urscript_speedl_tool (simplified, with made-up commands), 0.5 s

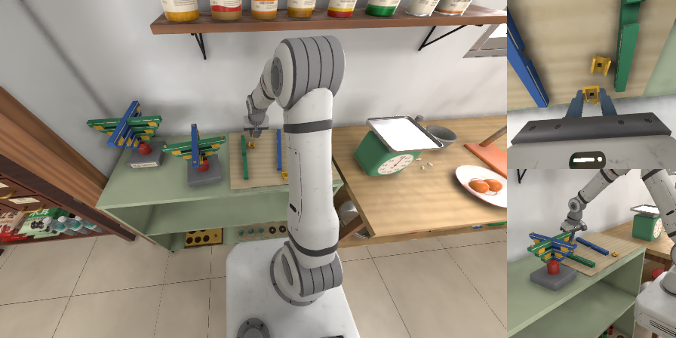R 9 551 663, -2 94 35, -100 0 -7, 29. Base. Camera 610, 0 78 62, 100 0 0

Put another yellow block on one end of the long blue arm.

speedl(in_tool([0.015, 0.096, -0.206, -0.03, -0.01, -0.09]), a=5)
rq_move(255)
set_base([0.000, 0.000, 0.000])
